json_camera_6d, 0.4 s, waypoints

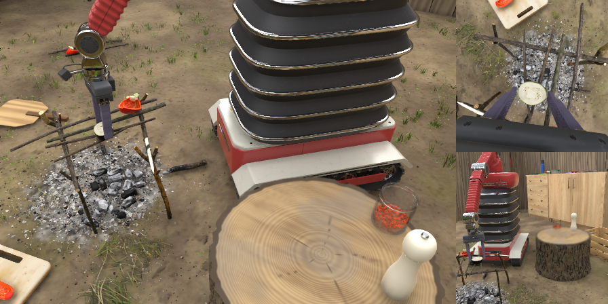R -379 -75 1133, -7 81 59, -51 -53 68, 79. Camera 968, 1 -76 -65
{"arm": {"position": [-0.379, -0.075, 1.133], "rotation": [-0.859, 0.250, -0.447, -0.507, -0.534, 0.676], "gripper": 0.079}}

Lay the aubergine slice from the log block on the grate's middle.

{"arm": {"position": [-0.375, -0.120, 1.098], "rotation": [-0.859, 0.252, -0.446, -0.507, -0.541, 0.671], "gripper": 0.110}}
